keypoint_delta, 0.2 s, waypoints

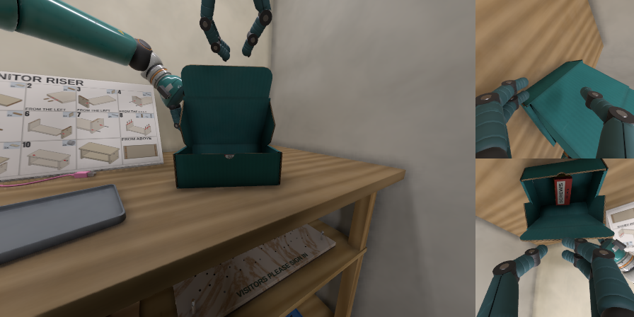R -3 -131 325, 4 75 66, -100 5 0, 22, tips 0 -20 145, 12 19 147, -12 19 147. L -101 4 468, 67 74 0, 69 -62 -36, 81, tips 0 50 146, 12 -49 147, -12 -49 147. Base. Head -3 13. Camera 135, 0 23 97, 100 0 0

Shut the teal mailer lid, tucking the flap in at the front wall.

R497497503504500500495500500t500499500i500500500m500500500 L523513505507483490520492498t500500500i500500500m500499500 B500500500
